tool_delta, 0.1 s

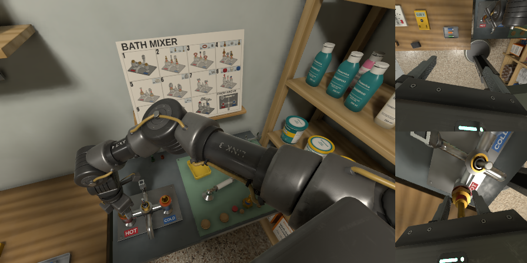R -268 667 287, 0 100 0, 83 0 -56, 50. L -401 237 104, 0 100 0, 100 0 7, 110. Base. Head -27 43. Camera 768, 0 69 73, 100 0 0

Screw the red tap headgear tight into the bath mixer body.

R501501500500500446500 L500500500 B500500500 E501500
